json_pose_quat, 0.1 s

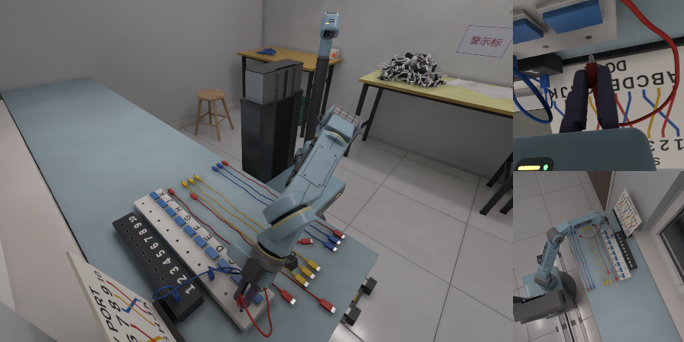R 319 -638 72, 0 -61 -79, 100 0 -1, 11. Base. Camera 478 -782 555, -55 58 -60, 72 70 2
{"arm": {"position": [0.319, -0.638, 0.072], "rotation": [0.226, 0.669, 0.670, -0.229], "gripper": 0.011}, "base": [0.000, 0.000, 0.000]}

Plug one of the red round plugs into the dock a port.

{"arm": {"position": [0.318, -0.638, 0.065], "rotation": [0.232, 0.669, 0.668, -0.229], "gripper": 0.000}}
